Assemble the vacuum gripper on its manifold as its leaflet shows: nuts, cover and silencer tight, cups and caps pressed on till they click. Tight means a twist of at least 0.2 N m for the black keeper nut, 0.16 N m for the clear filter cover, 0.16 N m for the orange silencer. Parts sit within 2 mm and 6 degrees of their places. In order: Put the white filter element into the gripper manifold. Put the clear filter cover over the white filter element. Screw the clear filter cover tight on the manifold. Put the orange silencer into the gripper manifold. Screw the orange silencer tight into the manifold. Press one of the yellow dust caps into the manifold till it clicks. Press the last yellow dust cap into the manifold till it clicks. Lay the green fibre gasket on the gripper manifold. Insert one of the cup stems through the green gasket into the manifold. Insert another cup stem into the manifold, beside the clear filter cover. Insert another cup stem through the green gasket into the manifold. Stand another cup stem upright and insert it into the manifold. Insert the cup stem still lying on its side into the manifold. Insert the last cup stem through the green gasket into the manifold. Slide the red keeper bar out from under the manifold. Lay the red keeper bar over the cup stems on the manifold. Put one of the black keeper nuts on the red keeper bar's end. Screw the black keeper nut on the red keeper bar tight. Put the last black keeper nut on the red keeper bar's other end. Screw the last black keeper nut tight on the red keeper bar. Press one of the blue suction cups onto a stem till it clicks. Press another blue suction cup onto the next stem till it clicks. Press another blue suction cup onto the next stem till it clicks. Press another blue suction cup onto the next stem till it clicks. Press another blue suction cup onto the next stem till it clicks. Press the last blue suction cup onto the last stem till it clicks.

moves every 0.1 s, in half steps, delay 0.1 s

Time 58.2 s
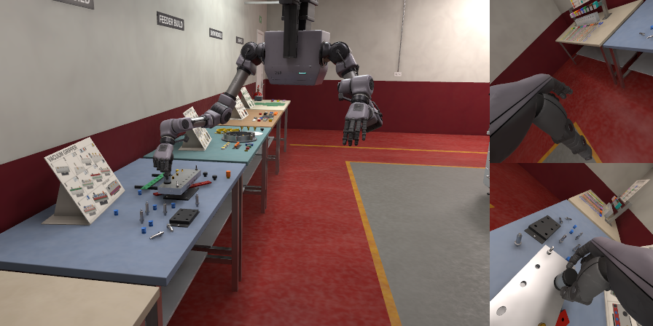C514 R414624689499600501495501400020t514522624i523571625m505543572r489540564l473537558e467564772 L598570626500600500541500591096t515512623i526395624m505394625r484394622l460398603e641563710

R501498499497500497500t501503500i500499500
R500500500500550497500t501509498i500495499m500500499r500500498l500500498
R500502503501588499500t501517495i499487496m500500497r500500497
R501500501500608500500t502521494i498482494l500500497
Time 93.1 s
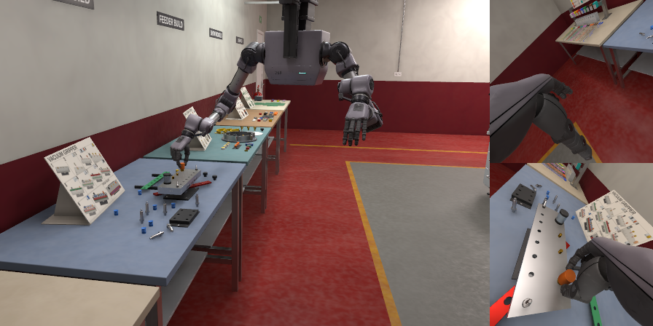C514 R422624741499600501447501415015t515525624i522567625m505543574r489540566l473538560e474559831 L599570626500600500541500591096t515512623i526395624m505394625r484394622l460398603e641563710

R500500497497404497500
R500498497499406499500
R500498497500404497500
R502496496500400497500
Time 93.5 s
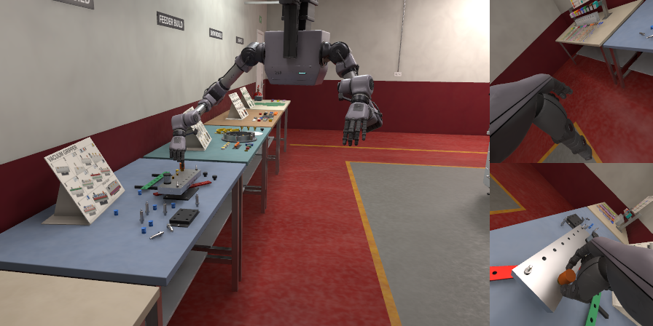C514 R422625741499600501513501401015t515525624i522567625m505543574r489540566l473538560e457548831 L599570626500600500541500591096t515512623i526395624m505394625r484394622l460398603e641563710

R503496494500394497500
R503496497500386497500
R504498496500390497500t500503500i500499500
R504496496500404497500t500505500i500497500
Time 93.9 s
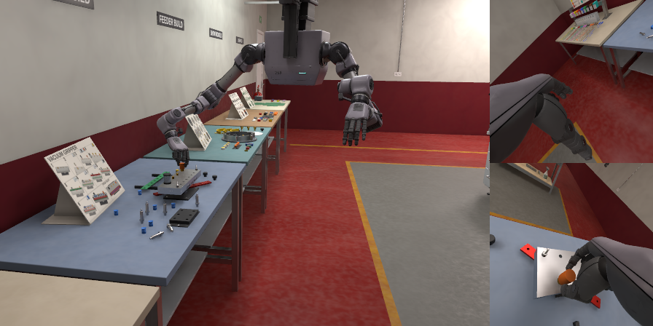C514 R422624741499600499578501437015t515525624i522567625m505543574r489540566l473538560e452551815 L599570626500600500541500591096t515512623i526395624m505394625r484394622l460398603e641564710

R503498497503442497500t500505500
R500498500503500497500t500501500i500496501
R499500501501552499500t500503499i500499500
R498500504503590500500t501511497i500492497m500500498r500500498l500500498
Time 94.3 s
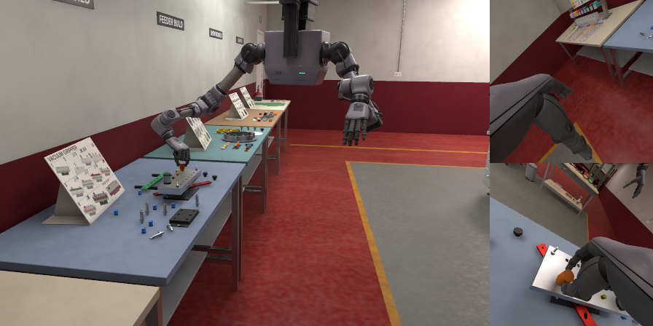C514 R422624740500600499591500459012t515528625i522565626m505543574r489540566l473538560e452555802 L598570626500600500541500591096t515512623i526395624m505394625r484394622l460398603e641563710

R498500504501612499500t502518495i499486494m500500497r500500497
R500500503499612499500t503521493i498481492m500500497l500500497
R499500501497608500500m500500497r500500497
R499500501497604500500t505519494i498481493m500500497r500500497l500500498
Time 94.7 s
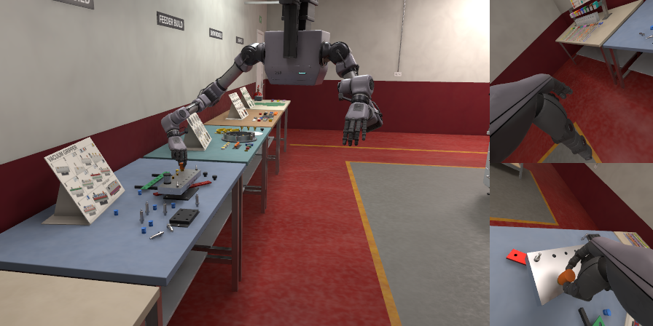C514 R422624741500600501540501408008t513531624i522564625m505544571r489540563l473538557e452548822 L598570626500600500541500591096t515512623i526395624m505394625r484394622l460398603e641563710

R499498501497598500500m500500497l500500498
R500498500499596501500m500500497r500500497l500500498
R501498501499598501500
R501498501497604503500m500500497r500501497l500501498
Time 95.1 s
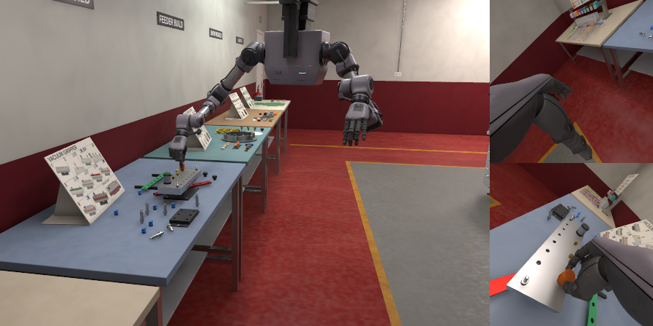C514 R422624741501600501471501404008t513531624i522564625m505544568r489540560l473538555e461550833 L599570626500600500541500591096t515512623i526395624m505394625r484394622l460398603e641563710

R501500501499610501500
R501500501500616503500t505519494m500500497r500501498l500501498
R501500501501622501500
R501500501501622501500
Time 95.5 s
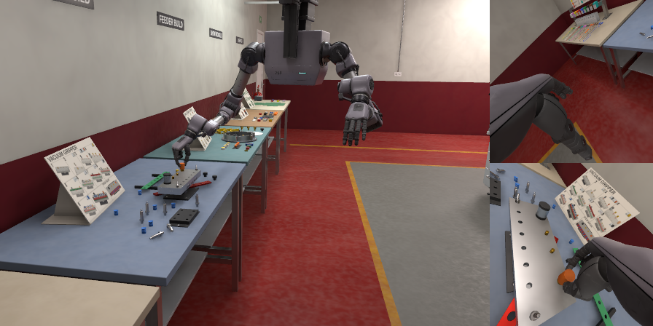C514 R422624742501600499412501452008t513531624i522564625m505544565r488542557l473539553e480564828 L599570626500600500541500591096t515512623i526395624m505394625r484394622l460398603e641563710

R501500501501624501500t505519494i498480493m500501499r500501499l500501499
R503500500501624501500
R503500500503624500500
R503500500503618500500t505515496i499486495
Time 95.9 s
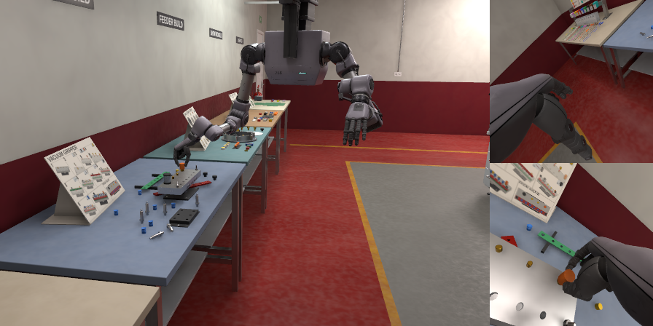C514 R423624742500600498406501535009t513531624i522563625m505545563r488542556l472540552e492574806 L599570626500600500541500591096t515512623i526395624m505394625r484394622l460398603e641564710

R503498500503602500500t502506499i500495499
R503498500504578499500t500500499i500501500
R500498500504544499500t500500499i500501500
R500500500503518500500t500500499i500501500
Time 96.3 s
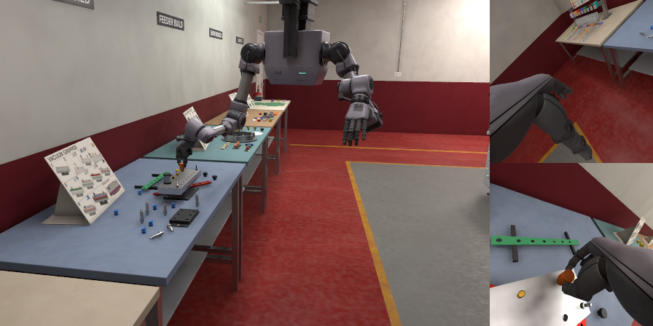C514 R423624742500600499447501585011t513529624i522565626m505545563r488543556l472540552e488575787 L598570626500600500541500591096t515512623i526395624m505394625r484394622l460398603e641564710

R501500501i500501500
Rt500499500i500502500
R500500500500496500500
R499500501499474499500
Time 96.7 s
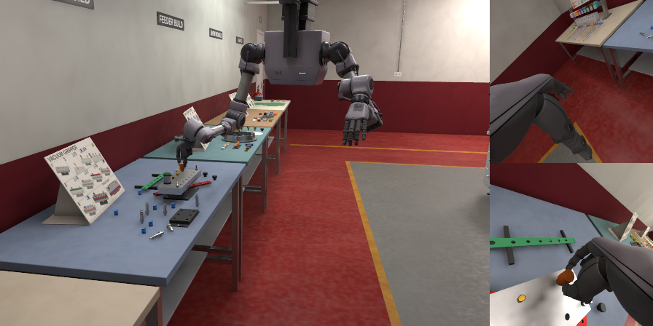C514 R423624742499600500450500586013t513527624i522566625m505545563r488543556l472540552e487574784 L599570626500600500541500591096t515512623i526395624m505394625r484394622l460398603e641563710

R499500501499446499500i500499499
R497500503500416500500t501498500i500499500m500499504r500499503l500499503
R499502501500392500500i500500501r500498504
R497500503500380500500i500501500m500499505r500499505l500499504
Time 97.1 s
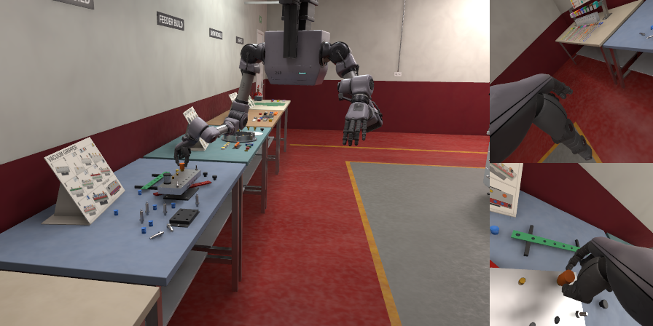C514 R423624742501600500417501556014t514526624i522566625m505544565r488542557l473539553e490575793 L599570626500600500541500591096t515512623i526395624m505394625r484394622l460398603e641563710

R496498501499378501500i500501500m500500506r500499505l500499504
R496498498499378501500m500500506r500499505l500499504
R497500497497380500500t501500500r500499504l500499503
R497500497497378500500m500500502r500500503
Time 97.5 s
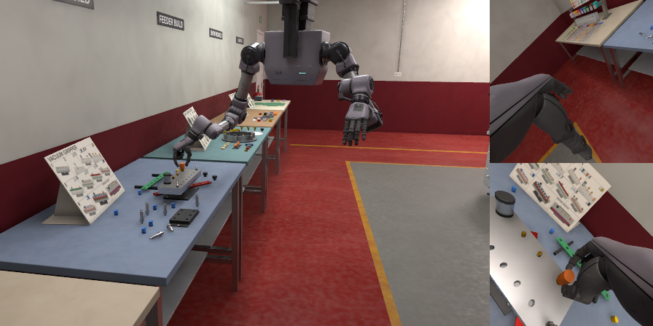C514 R422625742500600501403500474015t514525624i522567625m505543572r489540564l473538558e489571816 L599570626500600500541500591096t515512623i526395624m505394625r484394622l460398603e641563710

R499498499497380500500m500500501l500500501
R500498497497386500500m500500501r500500501
R499496496497392497500
R499498496497400497500
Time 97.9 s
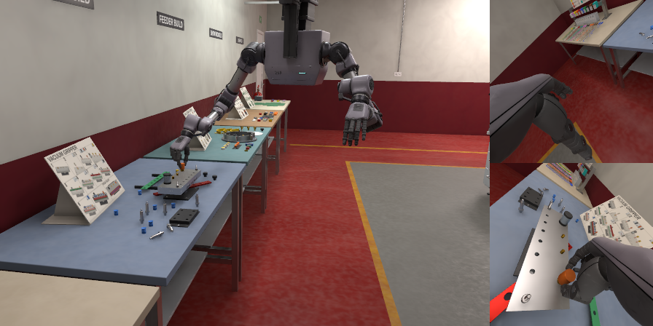C514 R422625741499600501453500412015t515525624i522567625m505543574r489540566l473538559e472558832 L598570626500600500541500591096t515512623i526395624m505394625r484394622l460398603e641563710

R497498497499402499500
R500498497500406497500
R502496496500402497500
R502496496500394497500
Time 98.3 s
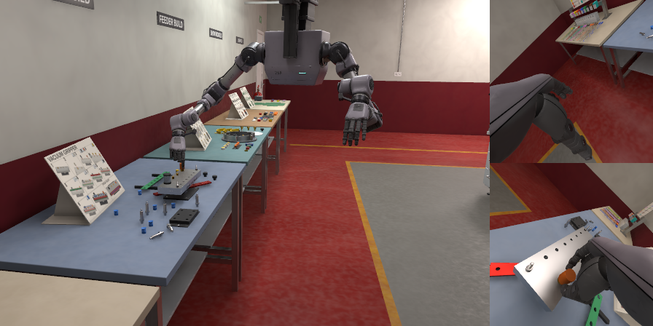C514 R422625741499600501520501402015t515525624i522567625m505543574r489540566l473538559e456547830 L599570626500600500541500591096t515512623i526395624m505394625r484394622l460398603e641563710

R503498494500384497500
R504498496499380496500i500499500
R504496496500396497500t500503500i500496500
R504496499501418499500i500495500
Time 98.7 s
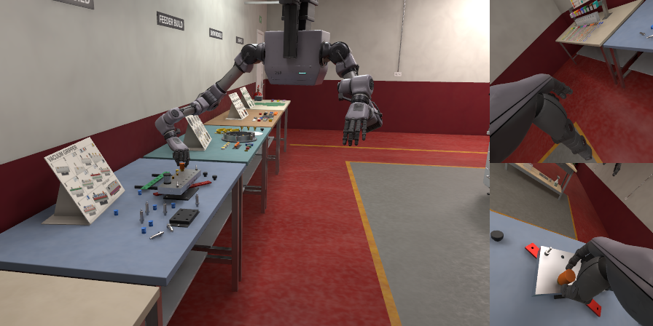C514 R422625741499600499584500446015t515525624i522567626m505543574r489540566l473538559e452552812 L599570626500600500541500591096t515512623i526395624m505394625r484394622l460398603e641564710

R503498497503470497500t500503501
R500500500503526497500t500500501i500499500
R497500503501576499500t501506498i500494498r500500499
R497502503500604500500t502514496i499486495m500500497r500500497l500500498
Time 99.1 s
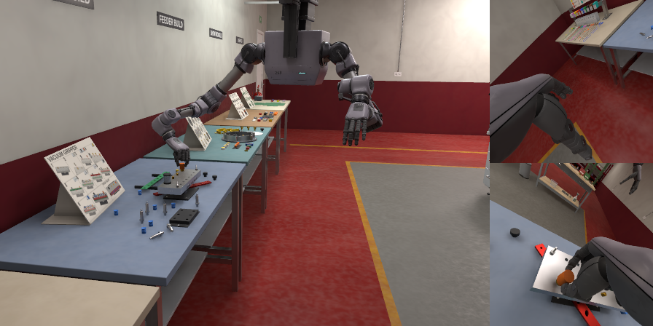C514 R423624740500600500588500453012t515527625i522564626m505543574r489540566l473538559e452555803 L598570626500600500541500591096t515512623i526395624m505394625r484394622l460398603e641563710

R497500503500616500500t502520493i498479491
R498500504500614500500i498480492m500500497r500500497l500500497
R498500504497606500500t503519494i498479492m500500497r500500497
R498498504497600500500m500500497l500500498
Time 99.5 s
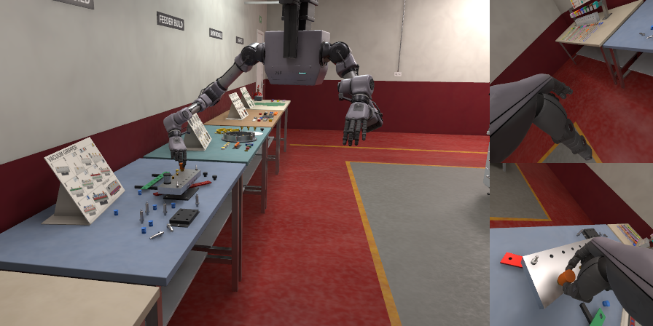C514 R422625741500600502537502407008t513530623i522563625m505543571r489540563l473538557e453548824 L599570626500600500541500591096t515512623i526395624m505394625r484394622l460398603e641563710

R500498503497596500500m500500497r500500497l500500498
R500498503499598501500t505518495m500500497r500501497l500500498
R500500503500600503500
R500500503500608503500t505517495i498480492m500500497r500501497l500501498
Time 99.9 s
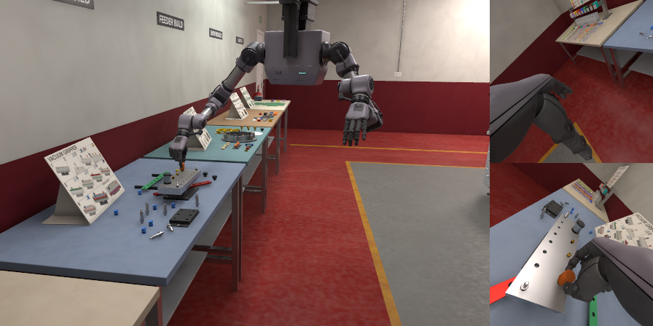C514 R422625741501600500462501408008t513530624i522563625m505544567r488541559l473538554e464552833 L599570626500600500541500591096t515512623i526395624m505394625r484394622l460398603e641563710

R501500504500616503500t505516495i498481493m500500497r500501498l500501498
R503500503500622503500t505515495i499482493
R503500503501624501500t504514496i498483494m500501498r500501499l500501498
R503500503501624501500r500501499
